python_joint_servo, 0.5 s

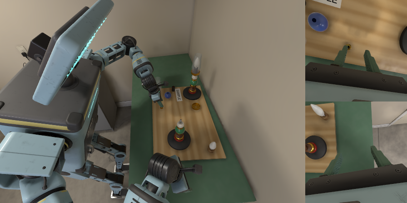R joints 85 57 -63 121 -119 85 50, 502 -251 954, 40 8 -91, 16 -99 -1, 76. L joints 108 57 -109 126 -124 69 77, 442 247 858, 31 0 -95, 0 -100 0, 45. Torso joints 441. Base. Camera 419 -413 1598, -3 68 -74, 100 -4 -8
right.servo_j([1.482, 0.987, -1.093, 2.114, -2.079, 1.476, 0.869])
right.gripper.move(0.076)
left.servo_j([1.889, 0.991, -1.895, 2.191, -2.159, 1.198, 1.347])
left.gripper.move(0.045)
torso.move(0.441)
base.move(0.000, 0.000, 0.000)

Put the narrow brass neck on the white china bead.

right.servo_j([1.484, 0.987, -1.092, 2.116, -2.077, 1.479, 0.870])
left.servo_j([1.868, 1.054, -1.912, 2.193, -2.194, 1.174, 1.358])
